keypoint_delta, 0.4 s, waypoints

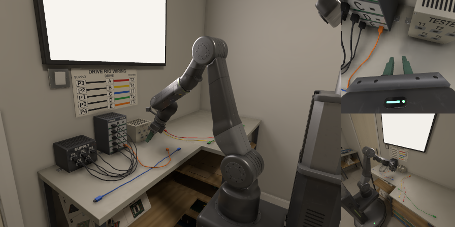R -114 400 986, -48 87 14, 28 0 96, 23. Base. Camera 459, 0 25 97, 100 -2 0

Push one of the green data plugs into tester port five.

R657500573519502443478501445 B500500500
